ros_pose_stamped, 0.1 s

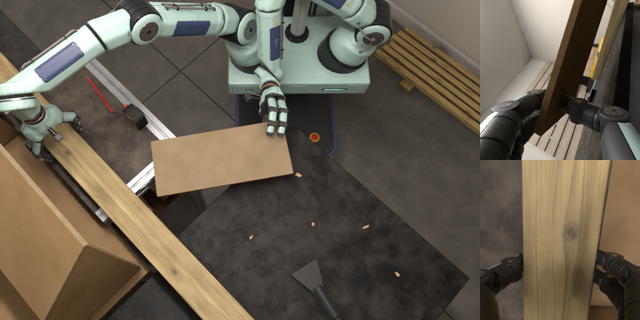R 473 -746 973, 0 0 -100, 71 -71 0, 88, tips 0 -57 177, 15 53 178, -15 53 178. L 468 -116 1005, 93 0 36, 35 -29 -89, 3, tips 0 10 174, 15 -11 178, -15 -19 181. Camera 961 -200 2164, -34 -1 -94, 0 100 -1
right_pose: {position: {x: 0.4734, y: -0.7459, z: 0.9731}, orientation: {x: 0.924, y: 0.383, z: 0.001, w: 0.001}}
right_gripper: {position: 0.0884}
right_thumb: {thumb_x: 0.0000, thumb_y: -0.0575, thumb_z: 0.1767}
right_index: {index_x: 0.0152, index_y: 0.0535, index_z: 0.1780}
right_middle: {middle_x: -0.0152, middle_y: 0.0534, middle_z: 0.1780}
left_pose: {position: {x: 0.4679, y: -0.1158, z: 1.0049}, orientation: {x: -0.453, y: 0.337, z: -0.663, w: 0.491}}
left_gripper: {position: 0.0030}
left_thumb: {thumb_x: 0.0000, thumb_y: 0.0102, thumb_z: 0.1744}
left_index: {index_x: 0.0152, index_y: -0.0114, index_z: 0.1782}
left_middle: {middle_x: -0.0152, middle_y: -0.0192, middle_z: 0.1805}

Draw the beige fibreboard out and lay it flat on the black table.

right_pose: {position: {x: 0.4721, y: -0.7442, z: 0.9800}, orientation: {x: 0.924, y: 0.383, z: 0.001, w: 0.000}}
right_gripper: {position: 0.0739}
right_thumb: {thumb_x: 0.0000, thumb_y: -0.0261, thumb_z: 0.1719}
right_index: {index_x: 0.0152, index_y: 0.0256, index_z: 0.1738}
right_middle: {middle_x: -0.0152, middle_y: 0.0255, middle_z: 0.1738}
left_pose: {position: {x: 0.4664, y: -0.1118, z: 1.0119}, orientation: {x: -0.455, y: 0.317, z: -0.672, w: 0.490}}
left_gripper: {position: 0.0000}
left_thumb: {thumb_x: 0.0000, thumb_y: -0.0123, thumb_z: 0.1627}
left_index: {index_x: 0.0152, index_y: 0.0094, index_z: 0.1675}
left_middle: {middle_x: -0.0152, middle_y: 0.0151, middle_z: 0.1624}
